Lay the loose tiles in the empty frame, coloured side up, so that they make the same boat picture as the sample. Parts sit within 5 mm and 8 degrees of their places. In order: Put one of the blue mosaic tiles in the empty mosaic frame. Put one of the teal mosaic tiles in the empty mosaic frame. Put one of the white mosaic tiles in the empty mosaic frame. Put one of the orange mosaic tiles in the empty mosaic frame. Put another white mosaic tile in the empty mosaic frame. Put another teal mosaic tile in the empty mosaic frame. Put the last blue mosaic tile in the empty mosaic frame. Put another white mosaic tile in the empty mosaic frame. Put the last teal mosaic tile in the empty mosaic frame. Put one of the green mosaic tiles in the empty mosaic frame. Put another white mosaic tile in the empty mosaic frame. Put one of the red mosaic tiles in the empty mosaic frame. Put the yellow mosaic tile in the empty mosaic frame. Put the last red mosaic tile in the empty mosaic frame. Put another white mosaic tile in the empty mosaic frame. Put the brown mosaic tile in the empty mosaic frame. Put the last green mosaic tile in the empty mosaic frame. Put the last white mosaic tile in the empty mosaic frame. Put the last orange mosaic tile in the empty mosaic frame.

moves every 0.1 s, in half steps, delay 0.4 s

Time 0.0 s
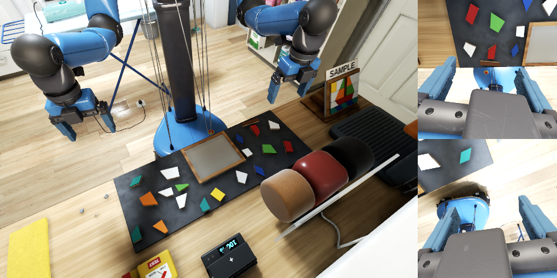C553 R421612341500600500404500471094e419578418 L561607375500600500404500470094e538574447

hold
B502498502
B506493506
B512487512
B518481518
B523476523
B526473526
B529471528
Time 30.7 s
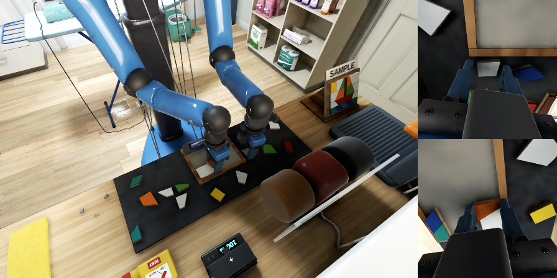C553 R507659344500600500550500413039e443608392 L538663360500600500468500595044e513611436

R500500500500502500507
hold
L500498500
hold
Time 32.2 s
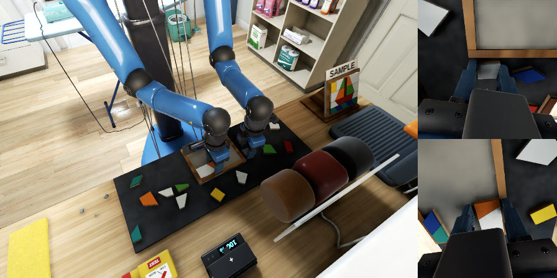C553 R506657343500600500549500413046e443607391 L538660360500600500468500595034e513611435

R410500414500568500500 L421492490500570500500
R408502410500572500500 L417496489500574500500
R408500407500574500500 L417500492500576500500
R407498409500574500500 L419500493500576500500
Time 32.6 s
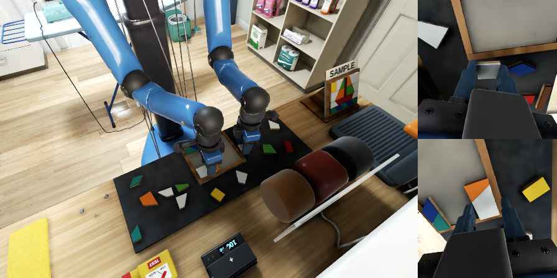C553 R497653334500600500525500403039e439608387 L530654359500600500494500600034e510611435

R407502409499572502500 L417502492501576503500
R407508409499572502500 L418504490501574503500
R410510411499570502500 L420506491500572500500
R419512419499564502500 L426506493500566500500
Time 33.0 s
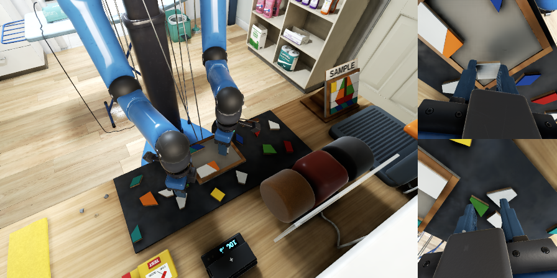C553 R474654312501600501463501407039e432606379 L509654357501600500555500583034e504611435

R437512438499550502500 L446506496499550502500
R461508461498532499500 L466506497499532502500
R483502482498516499500 L484504499500516500500
R496500495
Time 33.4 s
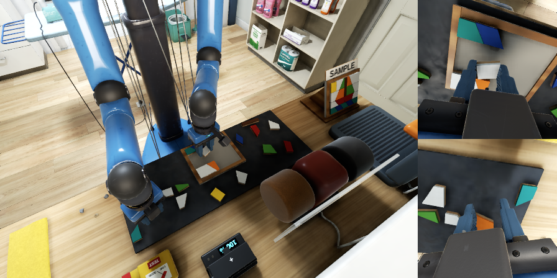C553 R454656292500600501421501439039e427601367 L491655355501600500591499542034e499610433

L500498500
hold
hold
R500506500 L500502500
